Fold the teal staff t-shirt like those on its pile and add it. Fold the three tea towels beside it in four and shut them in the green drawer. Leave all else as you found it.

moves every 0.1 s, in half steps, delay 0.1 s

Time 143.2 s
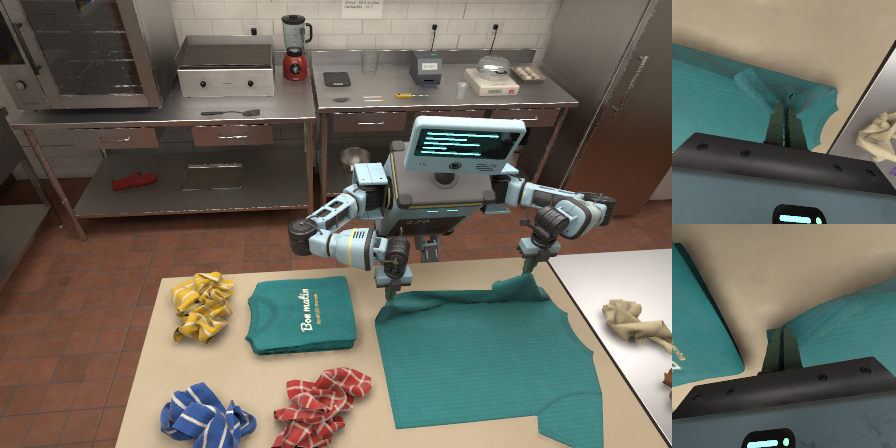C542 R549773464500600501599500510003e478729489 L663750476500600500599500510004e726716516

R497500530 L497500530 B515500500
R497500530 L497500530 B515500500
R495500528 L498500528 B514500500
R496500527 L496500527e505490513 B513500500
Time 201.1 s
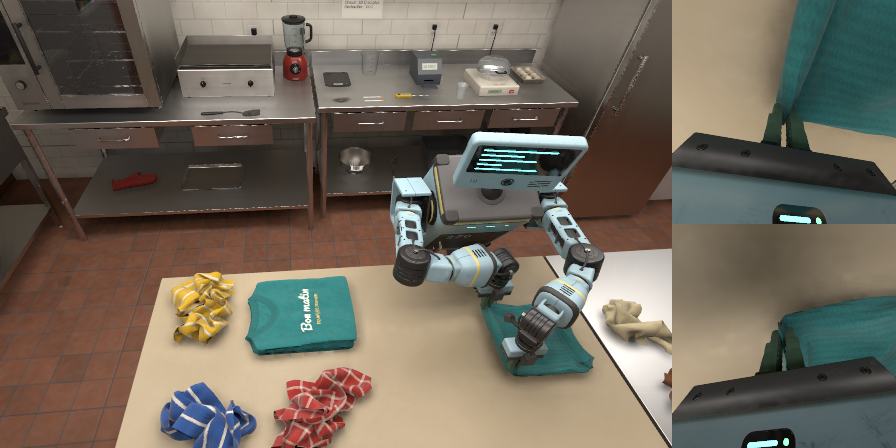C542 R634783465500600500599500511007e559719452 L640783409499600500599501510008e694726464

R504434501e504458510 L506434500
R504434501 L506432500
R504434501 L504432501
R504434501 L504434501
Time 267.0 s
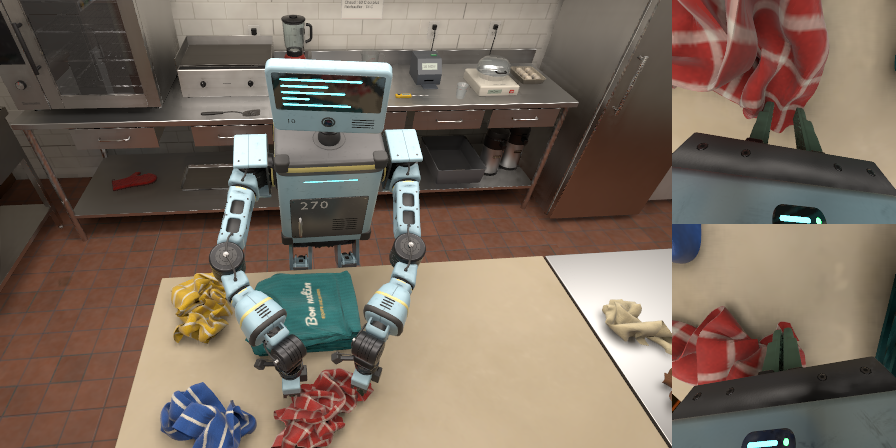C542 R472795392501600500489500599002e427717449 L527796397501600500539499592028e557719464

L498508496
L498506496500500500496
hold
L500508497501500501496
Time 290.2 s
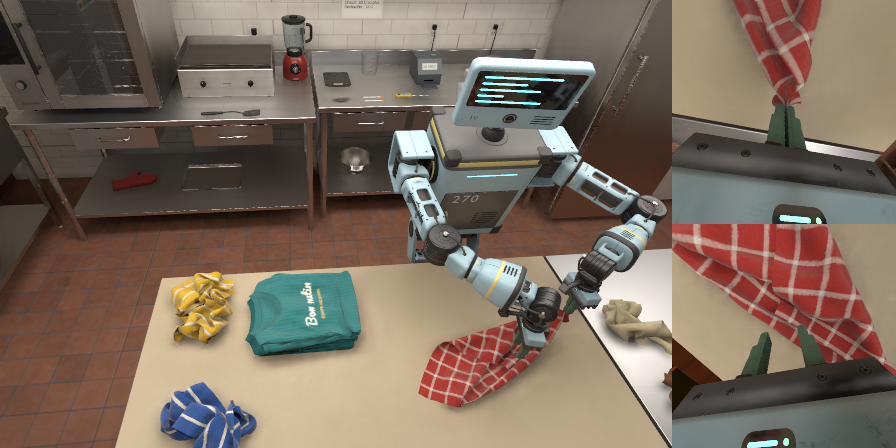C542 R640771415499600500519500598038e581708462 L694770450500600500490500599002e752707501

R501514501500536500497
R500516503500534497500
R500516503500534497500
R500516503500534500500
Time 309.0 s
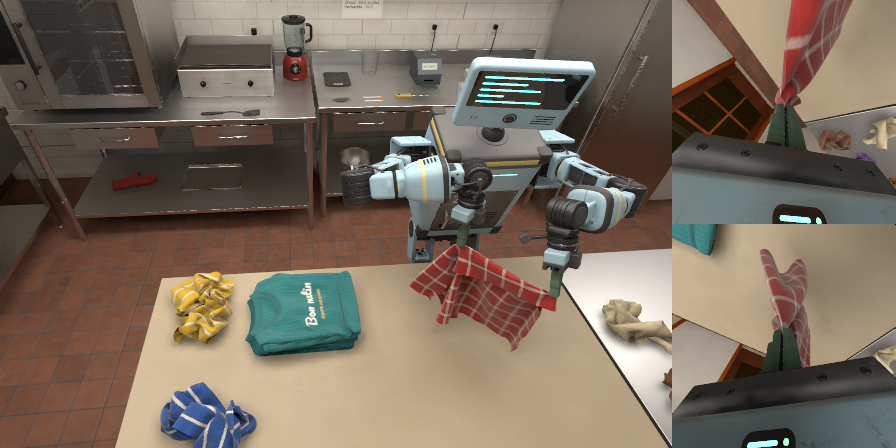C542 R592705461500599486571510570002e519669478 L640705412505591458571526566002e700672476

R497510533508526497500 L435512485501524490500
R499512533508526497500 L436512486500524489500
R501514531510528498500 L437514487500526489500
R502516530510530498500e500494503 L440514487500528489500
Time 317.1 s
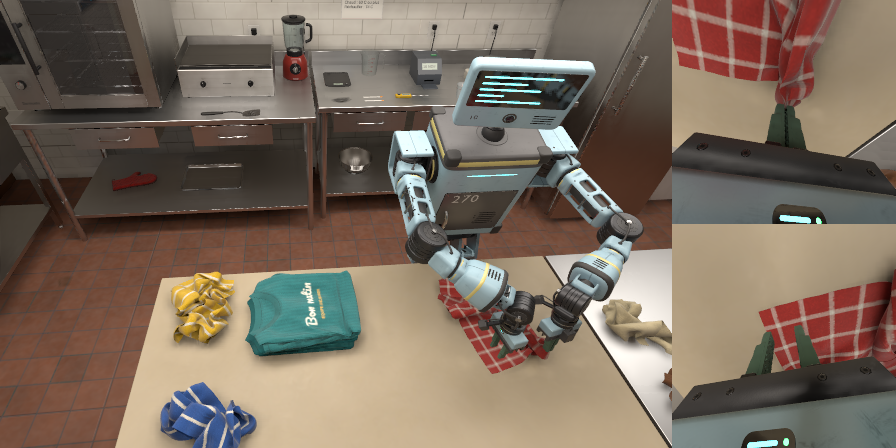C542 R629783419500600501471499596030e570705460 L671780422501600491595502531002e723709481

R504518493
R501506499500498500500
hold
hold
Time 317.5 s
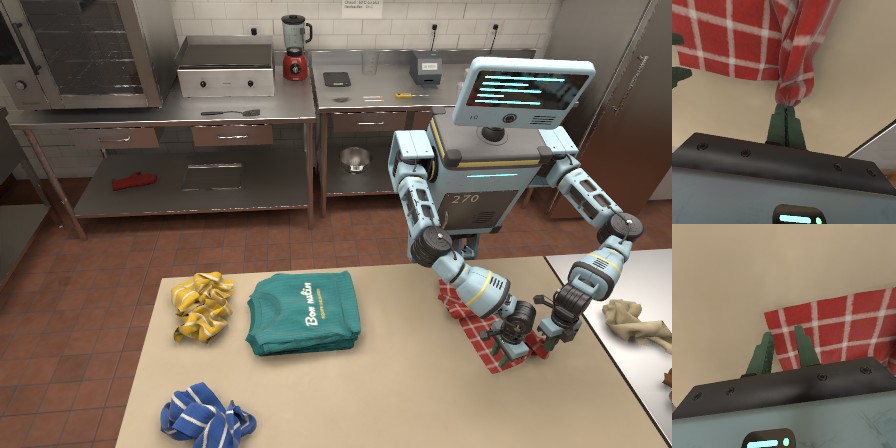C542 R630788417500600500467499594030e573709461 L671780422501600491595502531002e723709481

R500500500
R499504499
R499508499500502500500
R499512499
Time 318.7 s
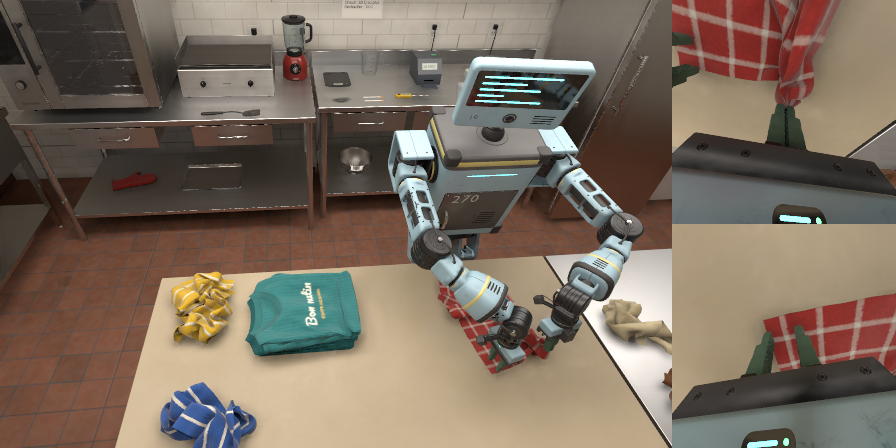C542 R630794416500600500468500595030e574712462 L671780422501600491595502531002e723709481

R499512499
R499510499
R499508499500502500500
R500500500500500500500
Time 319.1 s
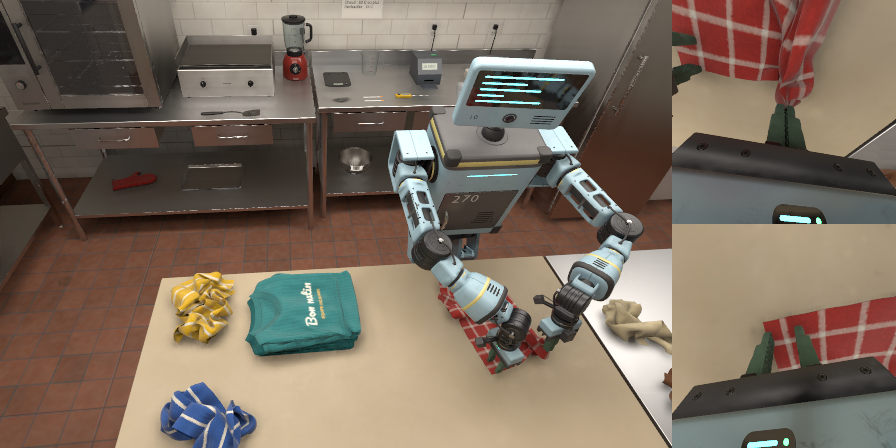C542 R629796416500600500469500595030e575714462 L671780422501600491595502531002e723709481

hold
hold
hold
hold
hold
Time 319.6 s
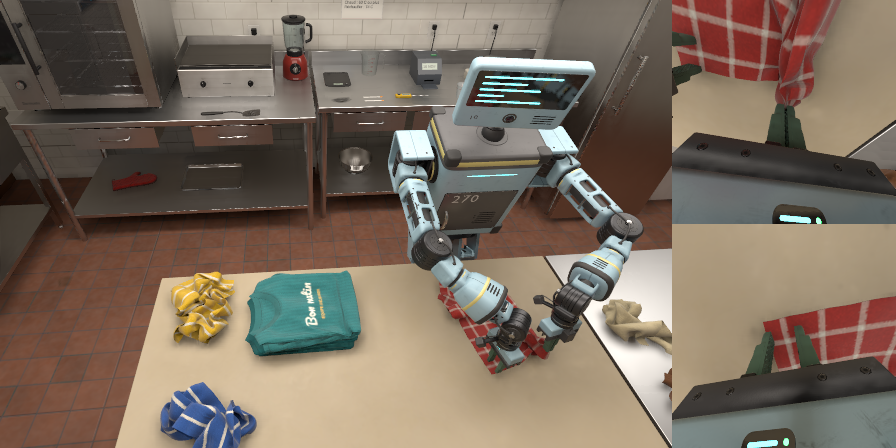C542 R629795416500600500468500595030e575714462 L671780422501600491595502531002e723709481

hold
R499504499
R499506499
R500506500
hold
R500508500
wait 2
R500506500500502500494
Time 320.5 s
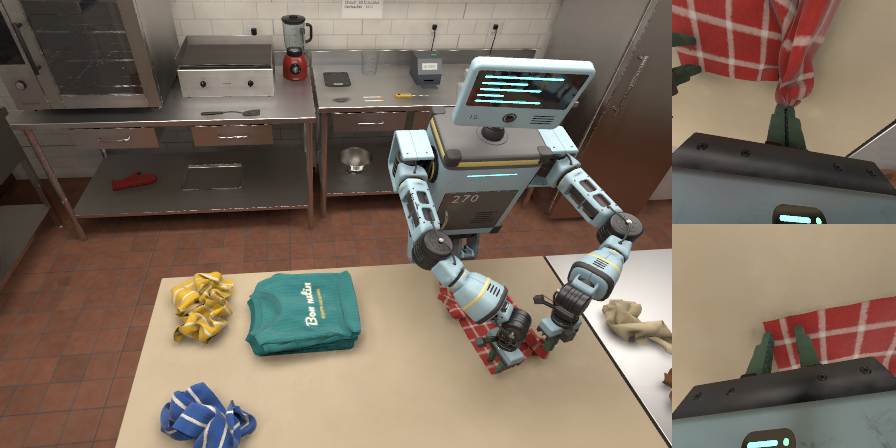C542 R629796416500600500469500595030e575714462 L671780422501600491595502531002e723709481

R499506501
R499506504499500499494
R499506504
R499506504500500500497
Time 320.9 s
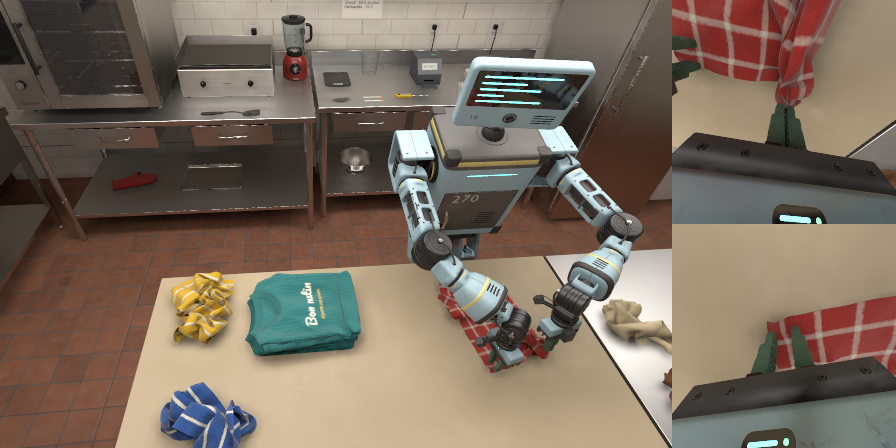C542 R629796416500600500469500595020e574714462 L671780422501600491595502531002e723709481

R497508506
R499508504500500500494
R497506506
hold
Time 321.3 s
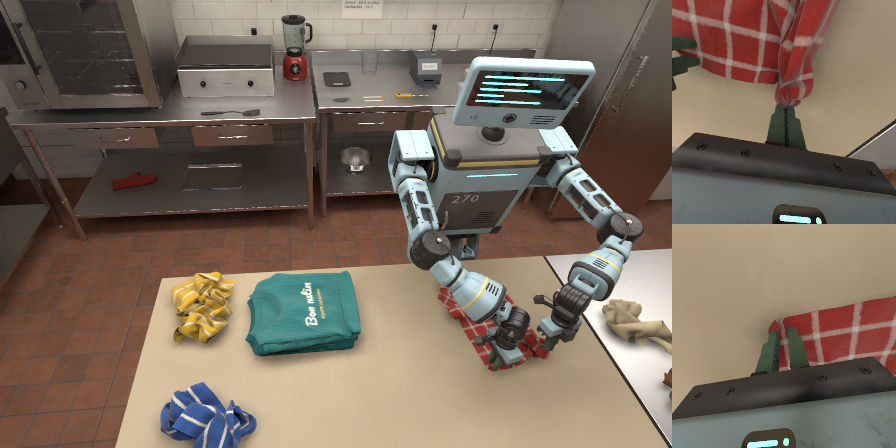C542 R629796417500600500469500595014e574714462 L671780422501600491595502531002e723709481

R497508503
R499508504500500500493
R497508509500500500493
R497508509500498500495
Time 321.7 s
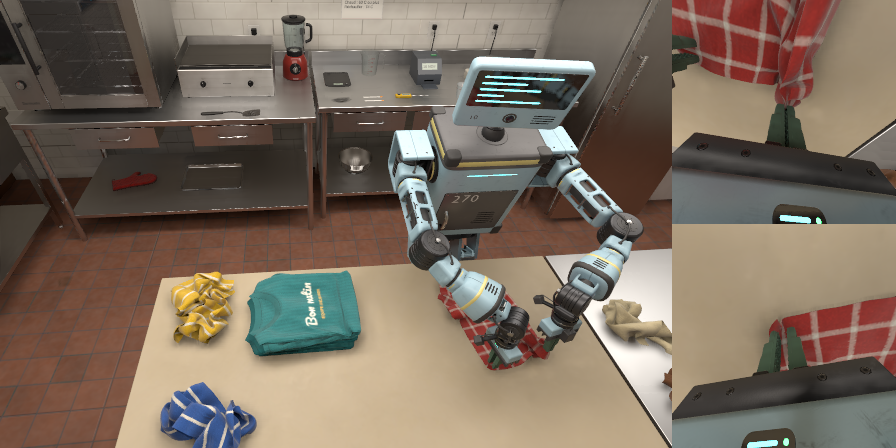C542 R629796417500600500469500595010e573713462 L671780422501600491595502531002e723709481

R497508506500500500495
R497508503501500501495
hold
R499508501500500500500
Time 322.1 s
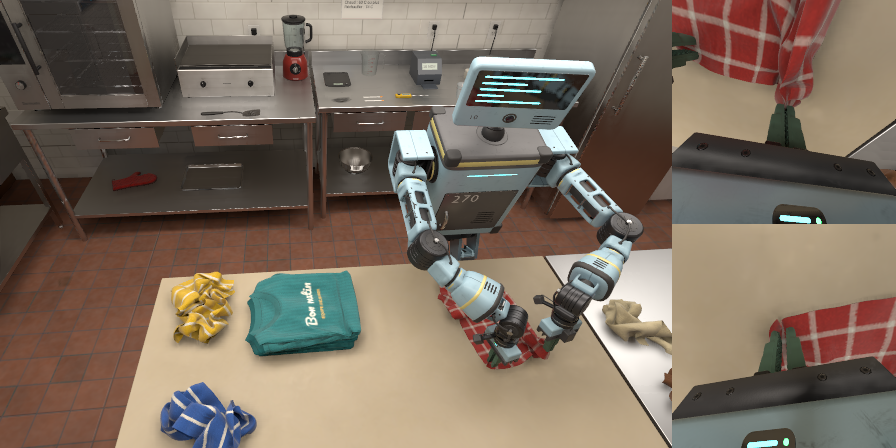C542 R628796418500600500469500595009e572713462 L671780422501600491595502531002e723709481

hold
hold
hold
R497502503 L503498500500494500500
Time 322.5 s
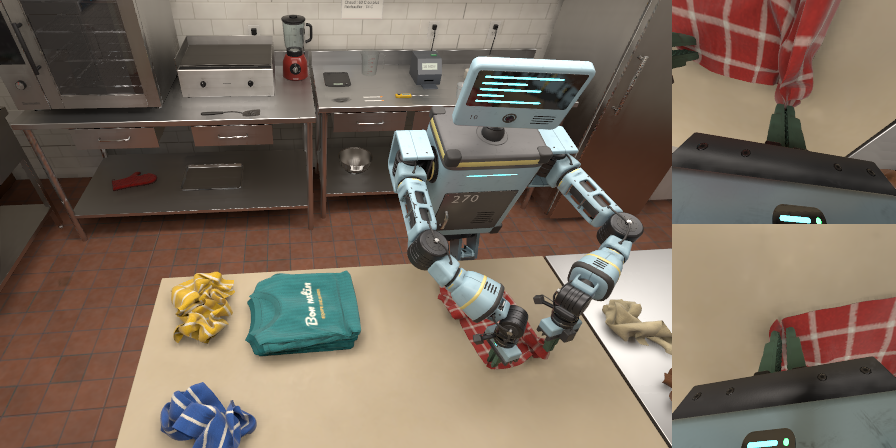C542 R628796418500600500469500595009e572713462 L671780422501600491595502531002e723709481

R497492503 L504494501500486500500
R499480501499502501500 L506488503500478503500
R500468500497502500500 L506484506500472503500
R499462501497502500500 L507482507500470503500
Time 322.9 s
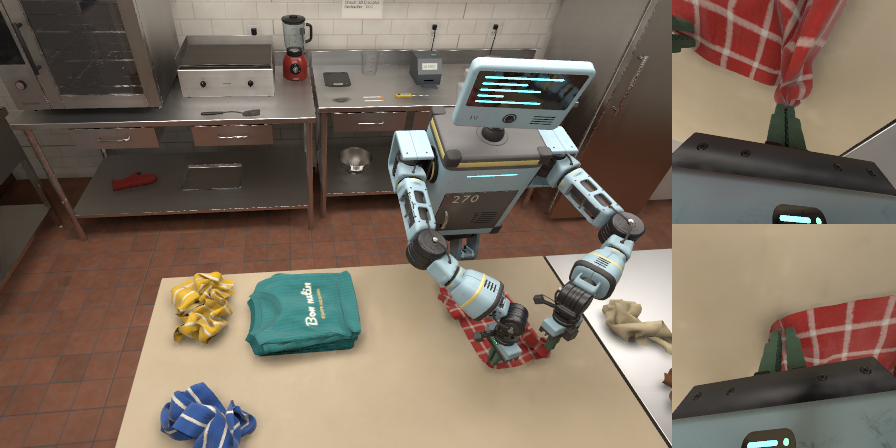C542 R628793419500600499470501595009e570712461 L672778423501600491590503543002e724708481

R496460502 L506480508500470503500
R497460503500502500500 L504478507500470503500
R497458503499504499500 L503474508500470503500
R496454504497504500500 L503470508500468503500
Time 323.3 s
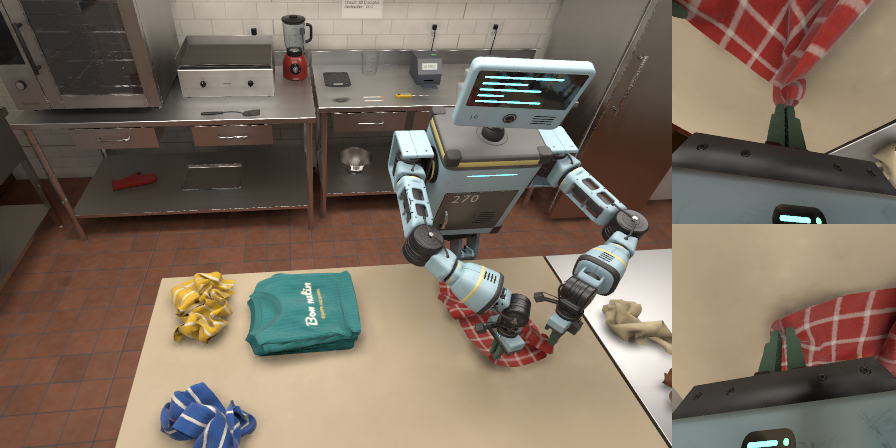C542 R627782419500600497472503596009e566706460 L673772425501600491576505565002e727706482

R496450504497504500500e482464496 L500468508497470503500
R495446509496504499500e479460496 L499462510497470503500
R492442512493504499500e472460498 L499456513497470503500
R490440513493506499500 L498450514496472504500
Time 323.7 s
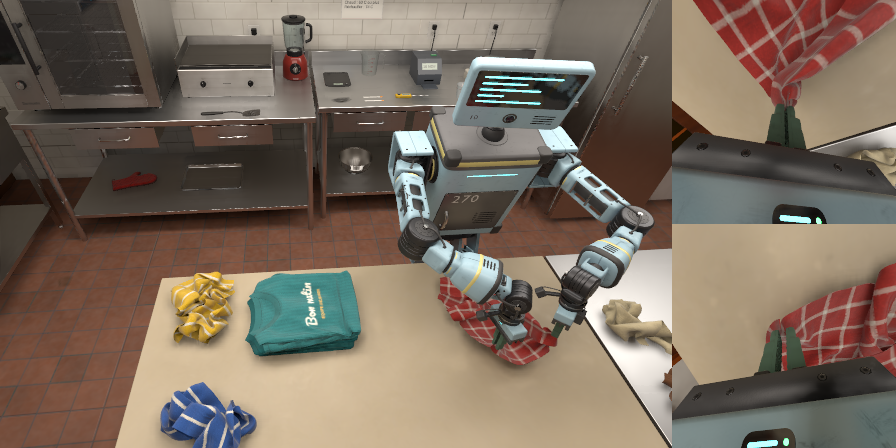C542 R626772420501600494474506596009e562700459 L673765426501599490560508579002e729704483

R490440516496506499500 L496448516496472504500
R489440517496506499500 L496446516497474503500
R491440519496504499500 L496446516497476503500
R489440520494504500500 L495446517497476503500
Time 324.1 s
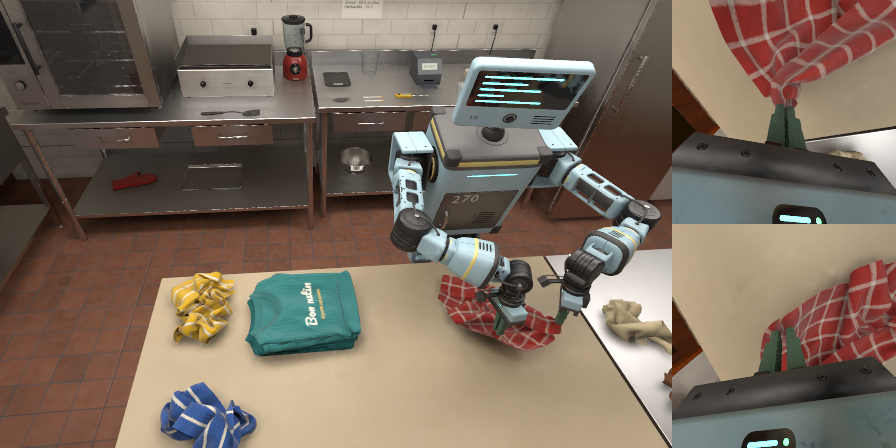C542 R624758424501599489479511597009e555692460 L672753430501599487543512590002e732699484

R488440519494506500500e478458506 L495444517496474502500
R489440517496506499500 L498444517496474502500
R489440517496504499500 L496444516496476504500
R489438517493504499500 L493442516496478504500
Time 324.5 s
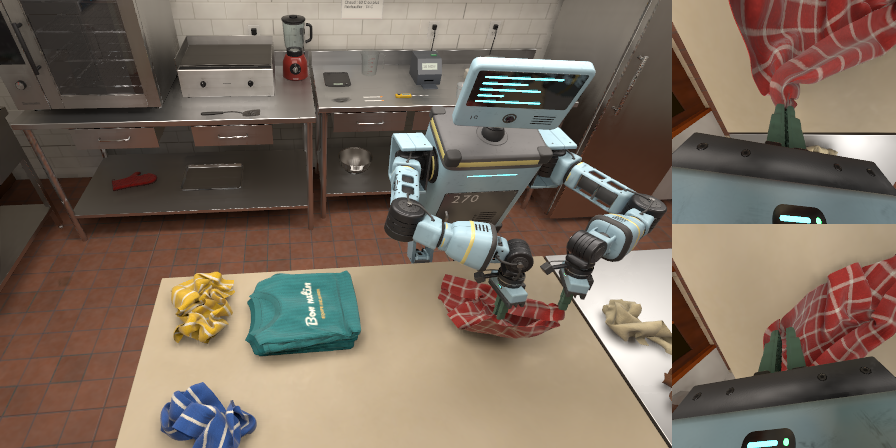C542 R622744428501599485482515597009e550683461 L671741433502599484524515596002e734693485

R490438516493504499500 L496444516494480503500
R492438514493504499500 L495442514493484502500
R492438514493502499500e483464512 L493444516493488502500
R490438513491502497500e483460515 L492442514490490502500
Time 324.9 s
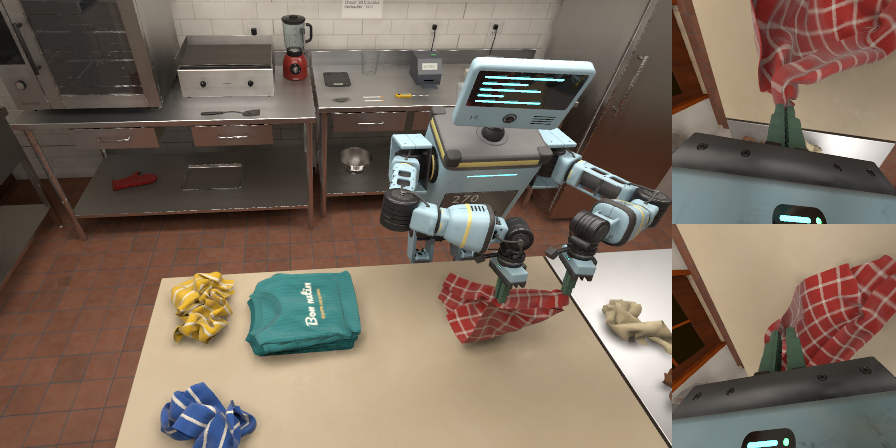C542 R620730432502598479485521597009e546676463 L670728437502598479510520597002e735687485

R490438513491502497500 L495444514490490502500
R490436513492502500500 L493442513490490502500
R492440514492502500500 L492442514492490503500
R492438514491502497500 L492440514492488503500
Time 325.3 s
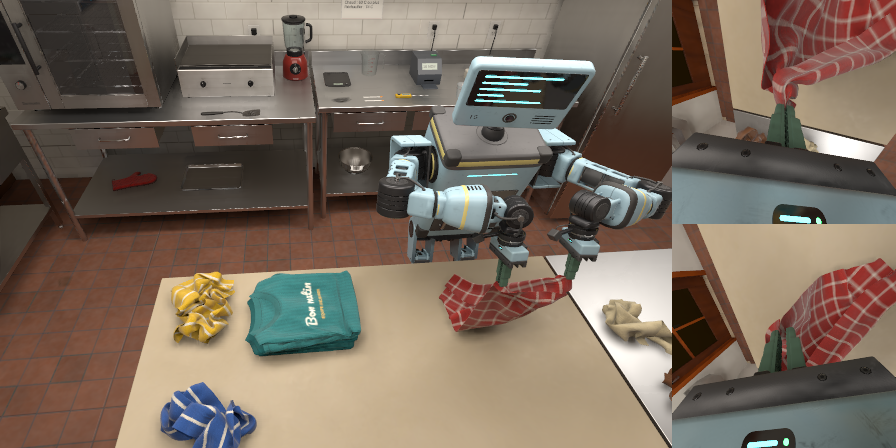C542 R618716435503596472487528595009e543668466 L668715440503596472503528596002e735681486

R490436513491502497500 L492440514490488502500
R490436513493502499500e491464519 L492440514490490502500e495454509
R490440513493502499500 L492442514492490503500e498440517
R493452510493502499500 L495452511493492502500e498452514
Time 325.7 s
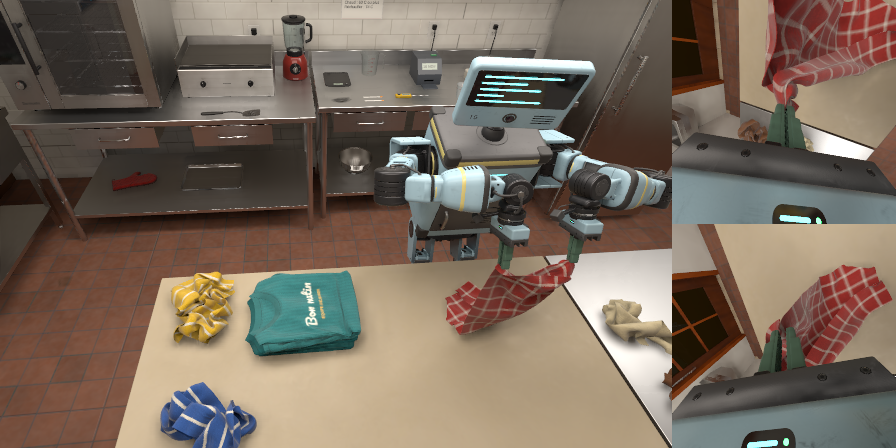C542 R616702438504594466489534593009e540661470 L667701443503594465494535594002e734673488

R496466507494502500500 L496468507496494502500e496474507
R497482503 L497484503499496501500
hold
hold
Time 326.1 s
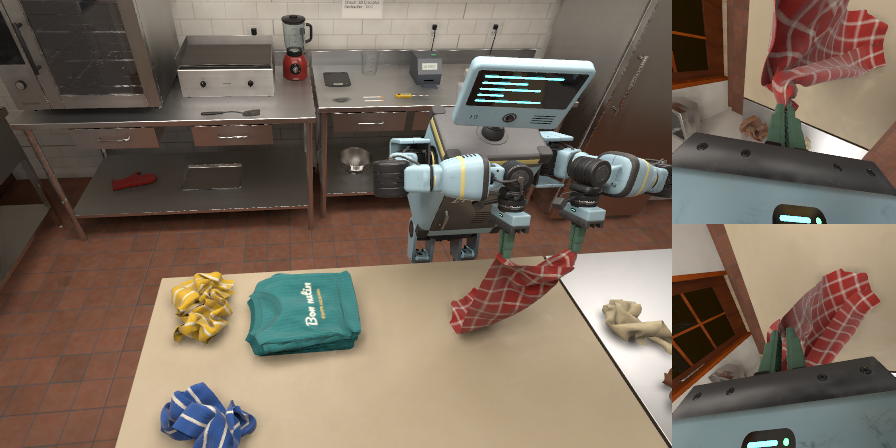C542 R615696439504593463490537592009e539657472 L666695445504593463490537592002e733665490

hold
hold
hold
hold
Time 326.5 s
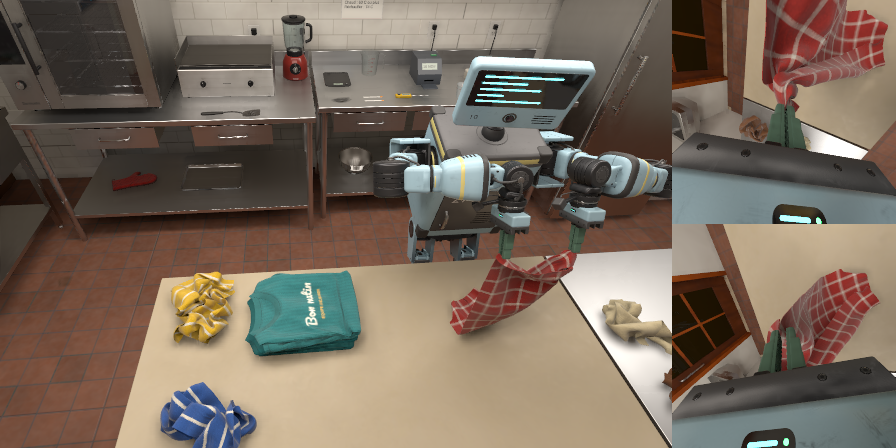C542 R615696439504593463490537592009e539657472 L666695445504593463490537592002e733665490

hold
hold
hold
hold
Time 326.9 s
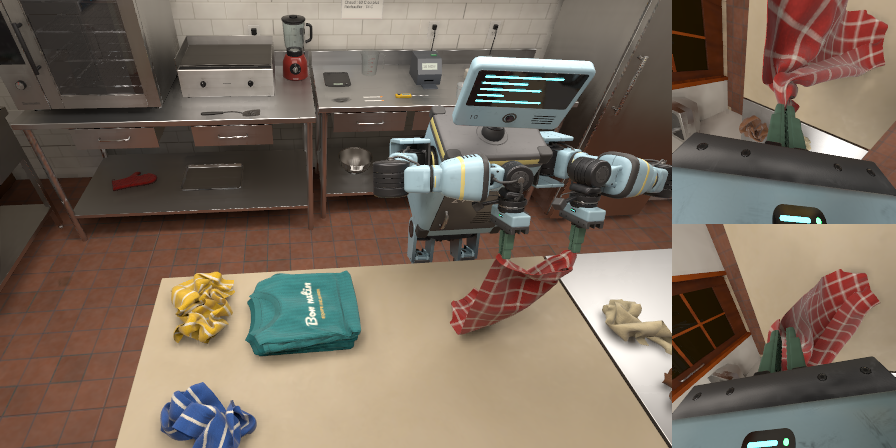C542 R615696439504593463490537592009e539657472 L666695445504593463490537592002e733665490

hold
hold
hold
hold
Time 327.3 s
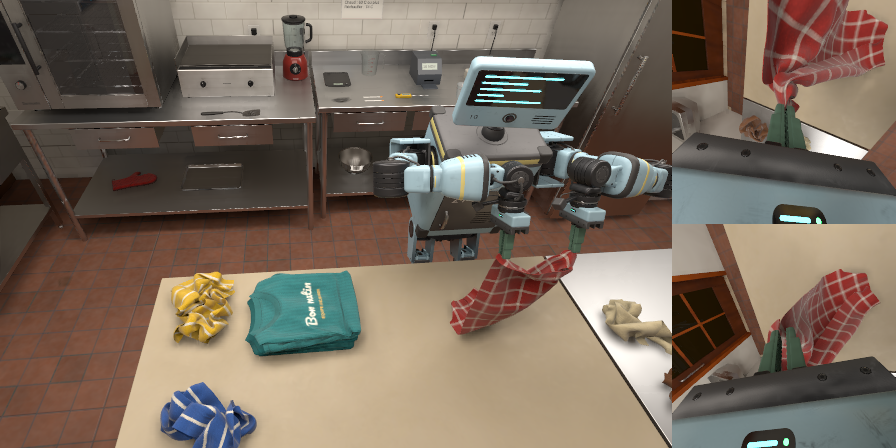C542 R615696439504593463490537592009e539657472 L666695445504593463490537592002e733665490

hold
hold
R499486501497500500500 L501486501497500500500
R496472504496500499500 L504472504494500500500
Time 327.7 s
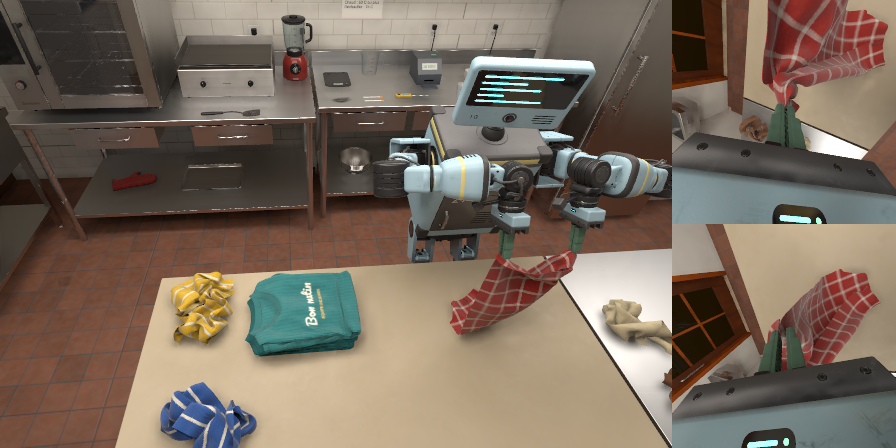C542 R615696439504593463490537592009e539657472 L666695445504593463490537592002e733665490

R493456507493500499500 L506456508493500499500e502474513
R490446507490500499500 L509448511491500497500e505452527
R489438509490500499500 L509442511490500499500e504452528
R489438509493502499500 L507440513490500499500
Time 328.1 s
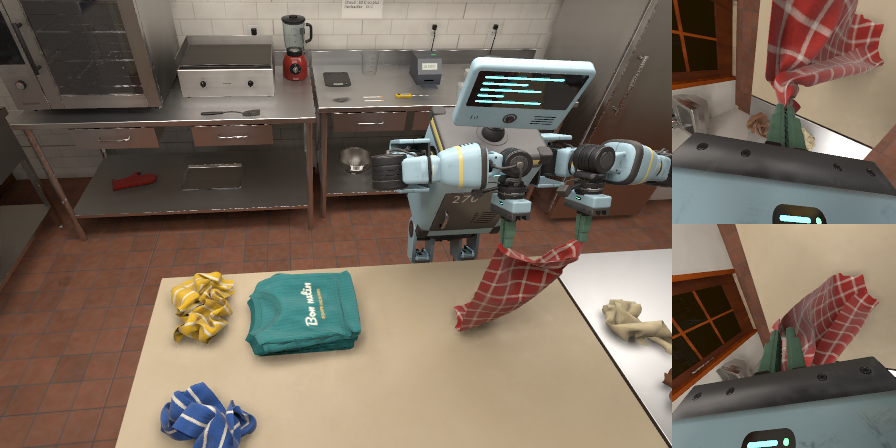C542 R613685441505590457490543590009e538653475 L668685446505590457491543590002e734659493

R490442507493502499500 L507444510490500499500e501468520
R492440506490500499500e499486510 L509442508490498499500e501456531
R490440507490500499500e495474520 L509442511493498499500e501460531
R489442509490500499500e495468526 L507442510493500499500e498470523
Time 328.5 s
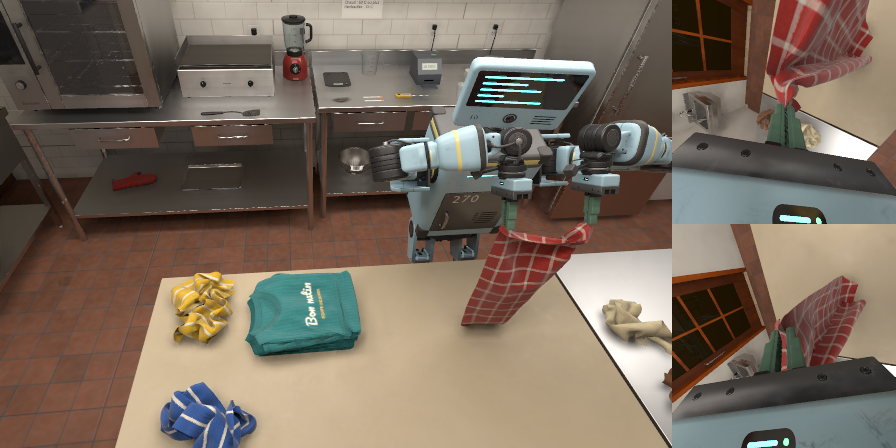C542 R611672442505587452491549587009e537649478 L669672449506587451490549586002e734651499

R492452506492500500500e496478518 L506454508493500499500
R494468503494500500500e499488510 L504468507493500499500
R499484501 L501482501
hold
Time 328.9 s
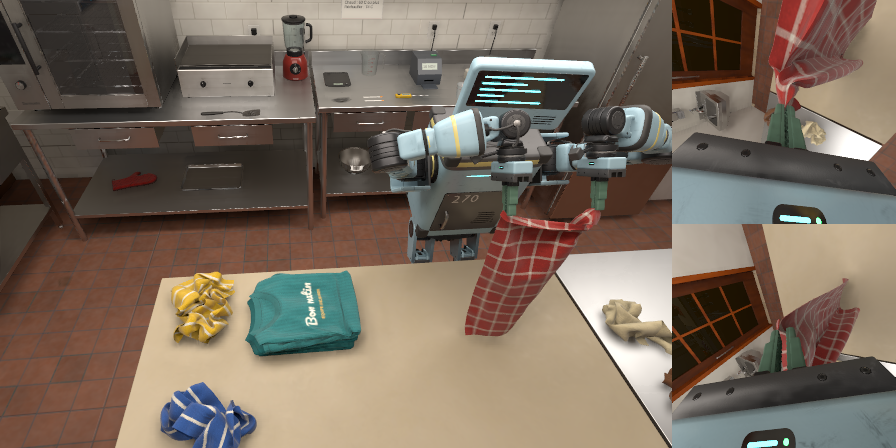C542 R610663444506584447491553584009e536644482 L670663450506584447491554584002e734646503

R500500500
L500500500
hold
hold
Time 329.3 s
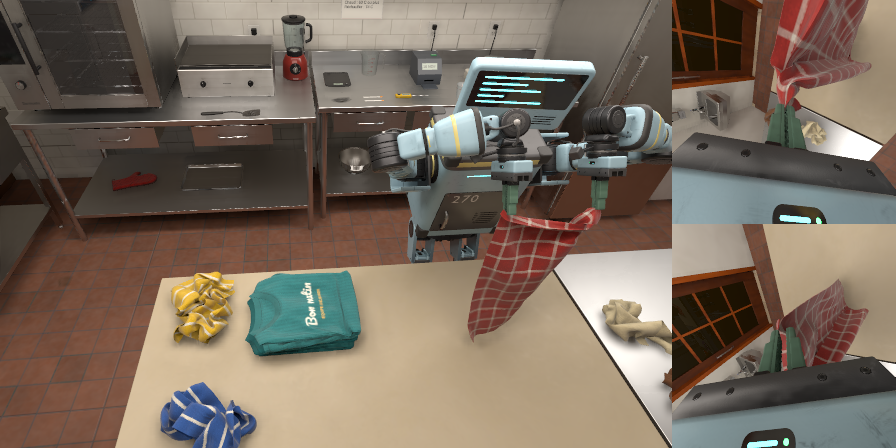C542 R609662444506585447491553584009e536643482 L670662450506584447491554584002e734645503

R499500499 L503500500
R496500499 L506500500
R493500499 L507500501
R492500500 L507500501
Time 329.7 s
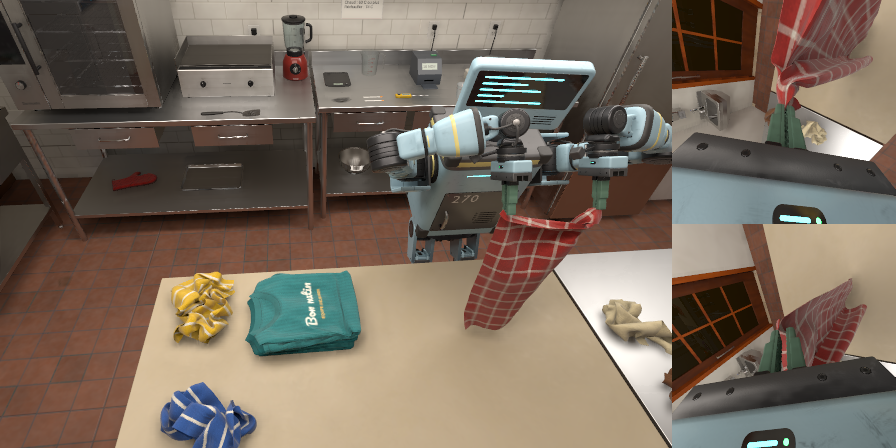C542 R609662443506585447491553584009e536644482 L671662450506584447491554584002e734645503

R490500499 L510500501
R489500497 L510500501
R490500499 L510500501
R490500499 L510500501
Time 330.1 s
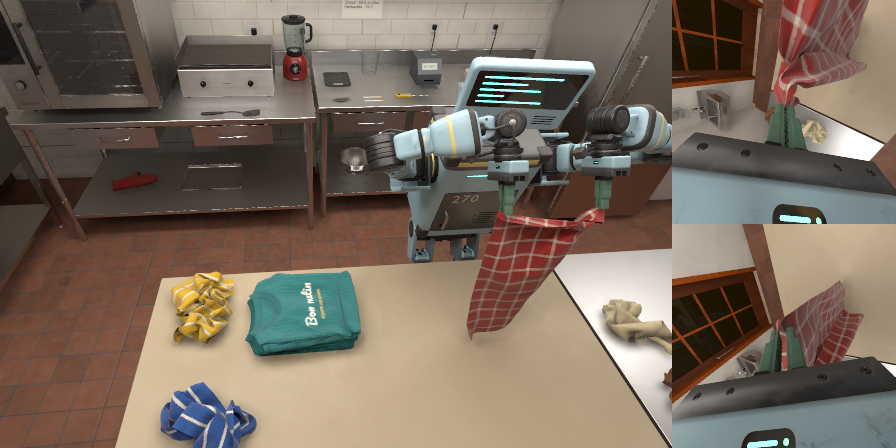C542 R607662443506584447491553584009e534644483 L673662451506584447491554584002e736646504

R490500499 L510500501
R490500499 L510500501
R490500499 L510500501
R489500497 L510502501
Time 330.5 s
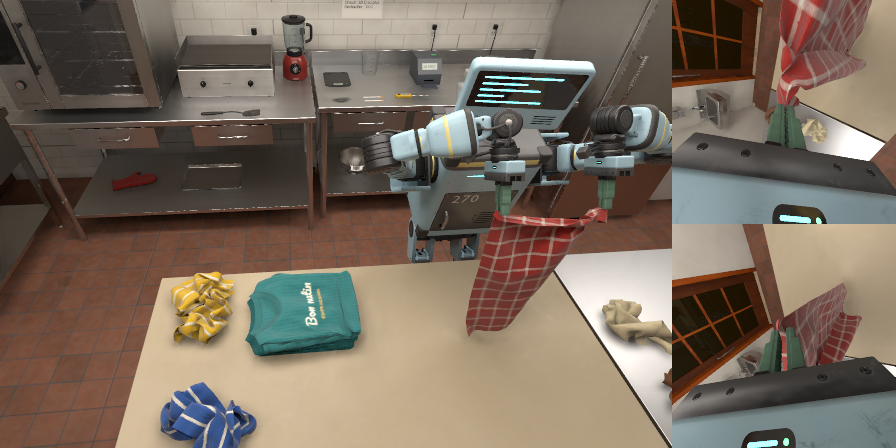C542 R605662443506584447491553584009e532645483 L675662451506584447491554584002e738647505

R489500497 L510502501
R490500499501500501500 L511500500501500501500
R490500499 L511500500
R490500499 L510500501
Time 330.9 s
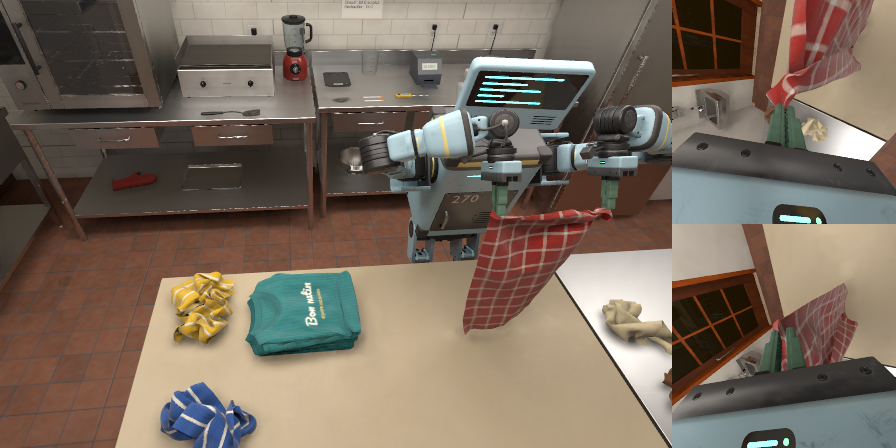C542 R602662443506585447491553584009e531646483 L678663451505585447491553584002e739648506

R503500500 L497500500
hold
hold
hold
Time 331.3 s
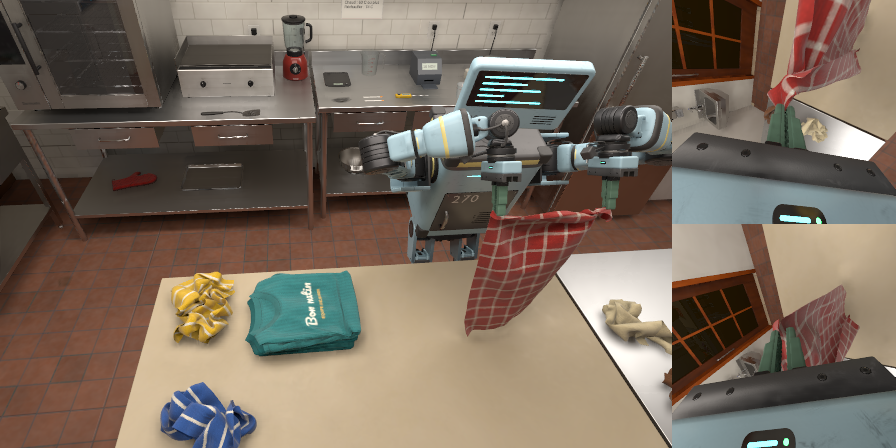C542 R602663443505585447491553584009e531646483 L677663451505585447491553584002e740648505

hold
hold
hold
hold
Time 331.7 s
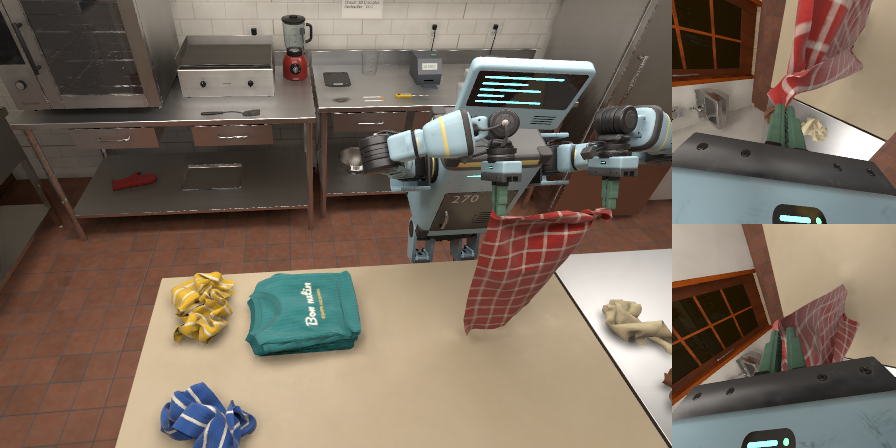C542 R603662443506585447491553584009e531646483 L677663451505585447491553584002e740648505

hold
hold
hold
hold
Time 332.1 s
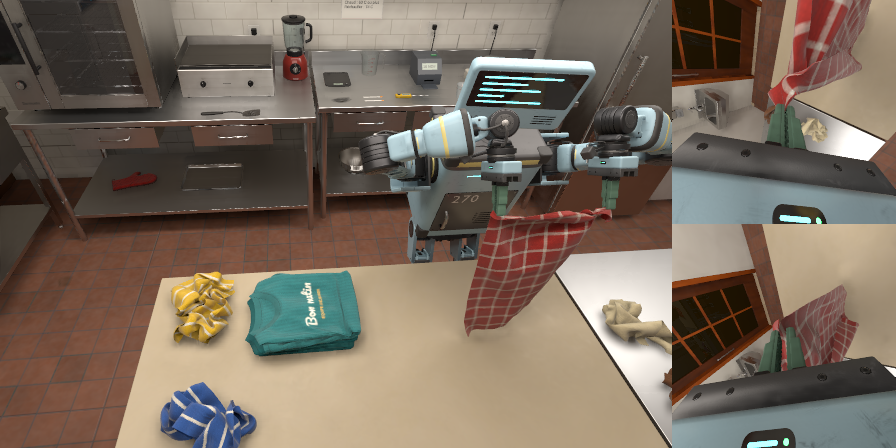C542 R603662443506585447491553584009e531646483 L677663451505585447491553584002e740648505

hold
hold
hold
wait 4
L500500500500506494500
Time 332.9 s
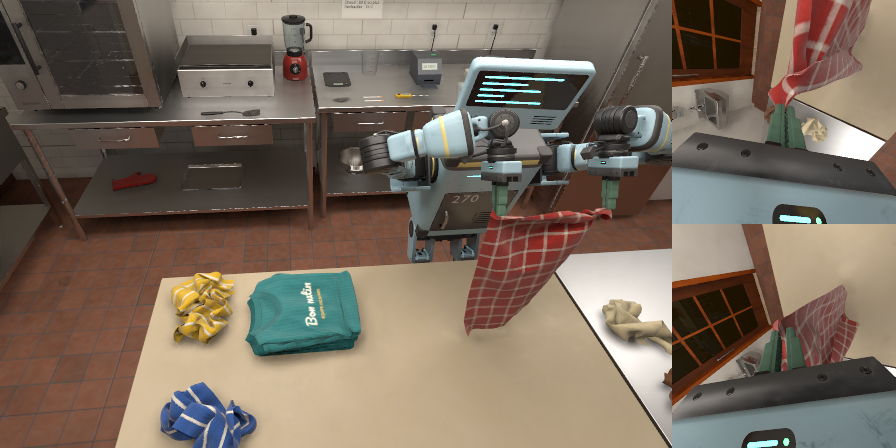C542 R603662443506585447491553584009e531646483 L677663451505585447491553584002e740648505

L500500500500514492500
L499498501501520487500
L497498500502526483500
L497500500502530480500
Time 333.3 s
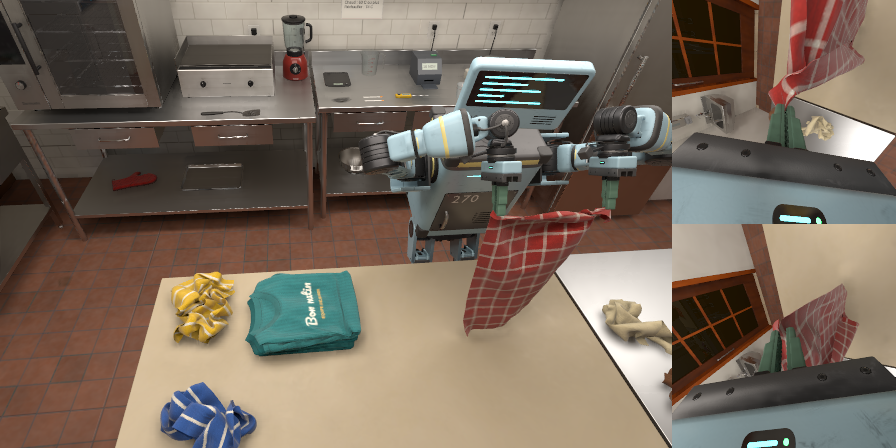C542 R603662443506585447491553584009e531646483 L677663451506585447502553585002e739648505

L499500499502530480500
L497500500502530480500e497488509
L497500500502530480500e498482514
L499498501502530483500
